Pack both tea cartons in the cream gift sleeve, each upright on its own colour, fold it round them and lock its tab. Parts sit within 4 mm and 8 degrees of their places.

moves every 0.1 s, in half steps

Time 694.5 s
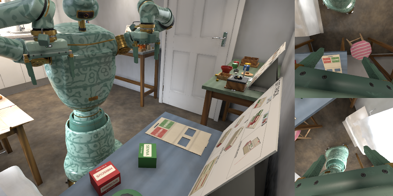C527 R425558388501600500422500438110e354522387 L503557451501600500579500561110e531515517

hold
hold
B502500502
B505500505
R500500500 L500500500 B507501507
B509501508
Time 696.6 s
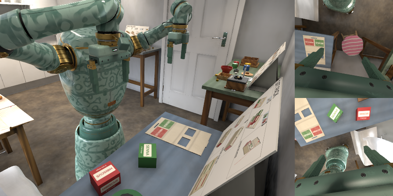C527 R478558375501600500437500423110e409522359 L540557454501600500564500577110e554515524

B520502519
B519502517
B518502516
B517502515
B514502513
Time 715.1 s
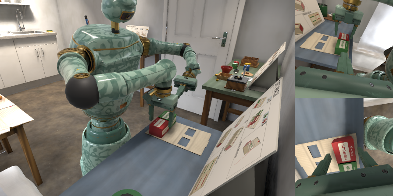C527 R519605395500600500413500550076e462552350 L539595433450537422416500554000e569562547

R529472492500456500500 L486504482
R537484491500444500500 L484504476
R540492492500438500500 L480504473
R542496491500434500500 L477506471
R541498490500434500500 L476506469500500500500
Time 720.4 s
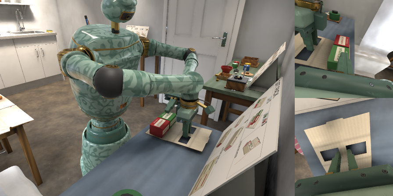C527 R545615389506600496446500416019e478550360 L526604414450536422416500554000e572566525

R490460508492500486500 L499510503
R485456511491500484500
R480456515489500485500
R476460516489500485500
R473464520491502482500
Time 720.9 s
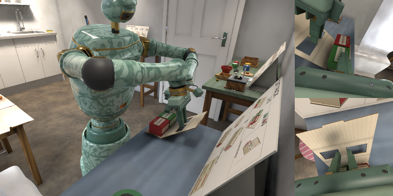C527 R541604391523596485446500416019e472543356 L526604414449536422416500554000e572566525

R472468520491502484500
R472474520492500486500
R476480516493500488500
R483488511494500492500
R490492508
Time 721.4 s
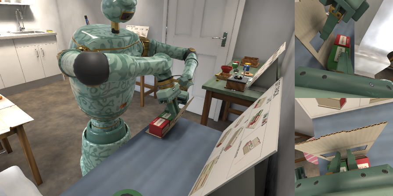C527 R535600395534592478446500416019e468539355 L526604414450536422416500554000e572566525

R495494504
hold
hold
R500496500500500500540
R500496500499500498540
R500498500501500497540
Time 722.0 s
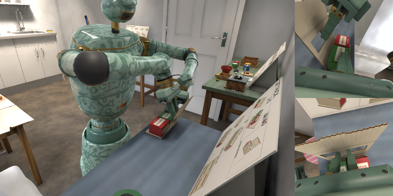C527 R535599396534591478446500416019e468538355 L526604414450536422416500554000e572566525

R500498500502500499540
R499496503500500500540
R499496503500500500540
R498498501500500500540
R499502498500500500531
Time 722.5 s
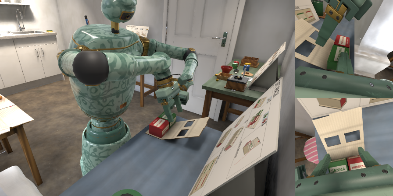C527 R534599396534591478446500416080e468538355 L526604414450536422416500554000e572566525

hold
R500500500
R502498499503506503500
R503496497507514506500
R505492496513524512500
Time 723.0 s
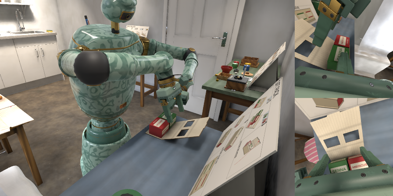C527 R535599395530593480440502420090e468538355 L526604414450536422416500554000e572566525

R510486492520540518500
R513482490524550522500
R513480490528556525500
R518482491526558522500
R523486486521562515500
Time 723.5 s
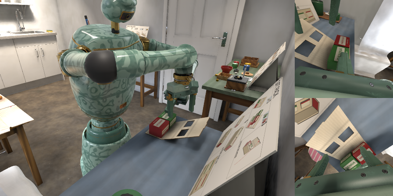C527 R539594393503600496408501460090e474538359 L526604414450536422416500554000e572566525

R527490482514564507500
R531492481506568504500e518514512
R534494477500568500500
R536498477499568498500
R534502477499566498500
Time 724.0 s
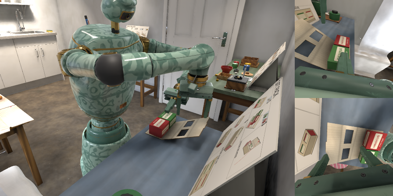C527 R548592387500600500403500525090e479541362 L526604414450536422416500554000e572566525

R531506481497562499500
R523520486497548499500
R512538493499528498500
R505548496500514500500
R498552501500504500500
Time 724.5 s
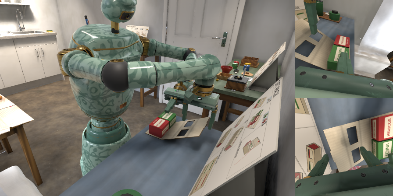C527 R552601384499600500416499555090e483547365 L526604414450536422416500554000e572566525

R497544503
R496530502
R498518501
hold
hold
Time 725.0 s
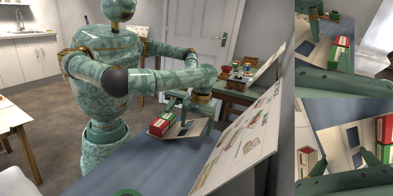C527 R552607385500600500416500554090e482551364 L526604414450536422416500554000e572566525

hold
R496494502
R493486505
R489476509
R484468513500498500500
R479460517
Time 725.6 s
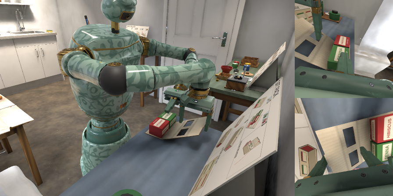C527 R549602387500600500416500554090e481548363 L526604414450536422416500554000e572566525

R475456519
R473454518
R469452519e485482489
R464454523
R461460525
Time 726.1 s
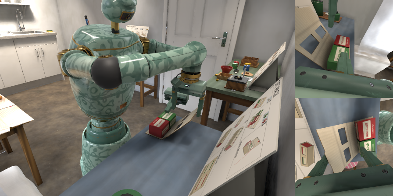C527 R541590392500600500415500553090e477542360 L526604414450536422416500554000e572566525

R455466527
R451474529
R450484531
R450492531
R454500530
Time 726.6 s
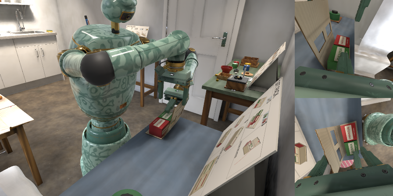C527 R528584401501600499415501553090e471539357 L526604414450536422416500554000e572566525

R457506526
R461510525
R464514523
R467522520
R473524518
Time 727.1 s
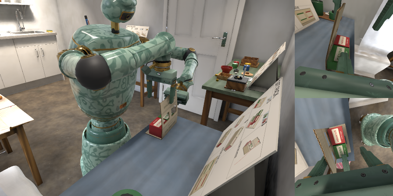C527 R518586407501600499416501553090e469542354 L526604414450536422416500554000e572566525

R477520514
R481522512
R482524509
R486524508
R492524506
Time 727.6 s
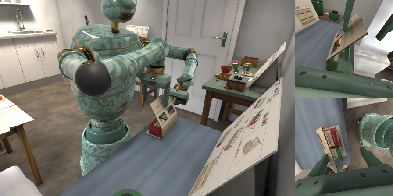C527 R513592410500600499416501554090e468546354 L526604414450536422416500554000e572566525

R494524502
R496520502 L500508500
R500516500 L500504500
R502510499 L500500500
R500506500 L501496502
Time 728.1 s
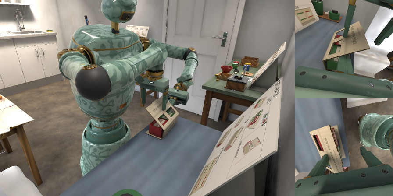C527 R512596411501600499416501554090e468548353 L526604414450537422416500554000e573565525

R498506501 L504492505
R498506501 L509490511
R496506502 L517490530
R494508502 L520490544
R490516506 L512484534
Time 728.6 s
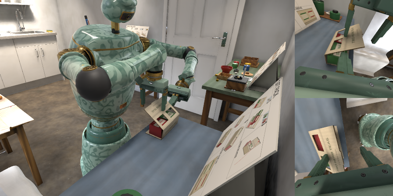C527 R511597411500600499415501553090e468549353 L530602420450537422416500554000e572564532

R486524508 L501478517
R484530509 L488480498
R486530508 L478488483
R490526506 L473500470
R493518503 L475512465
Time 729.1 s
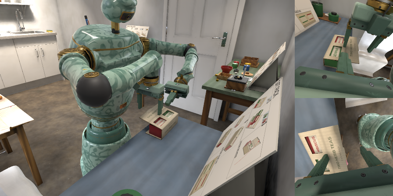C527 R508604413500600499416501553090e468553353 L526599419450537422416500554000e573560529

R494512502 L483518475
R498510501 L490522487
L497522497
L497520499
hold
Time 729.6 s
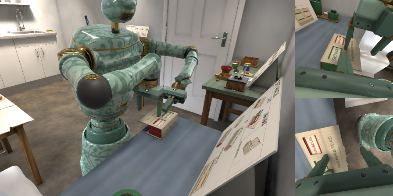C527 R507606414500600499415501553090e468554353 L523603415450537422416500554000e573563524

L498510501
hold
hold
hold
hold
R499502498
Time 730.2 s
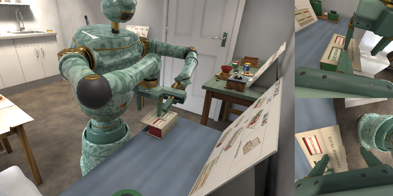C527 R507606414500600499416500553090e468555353 L523603415450536422416500554000e573564524

Re497510499
hold
hold
hold
R502496499
R505490496501502502500
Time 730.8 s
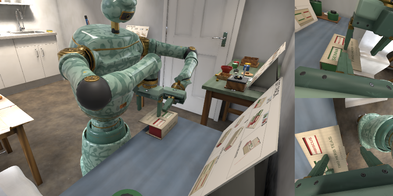C527 R507606414500600499415501553090e468555353 L523604415450536422416500554000e573564524

R515482489502504499500
R529480481500506500500
R544484471
R553492465500502500500
R549500467
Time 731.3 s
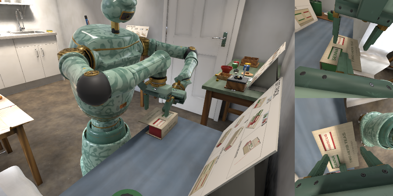C527 R516602407500600500417500556090e469552353 L523603415450536422416500554000e573564524

R539508473
R525518483
R510526494
R498530501
R493532505
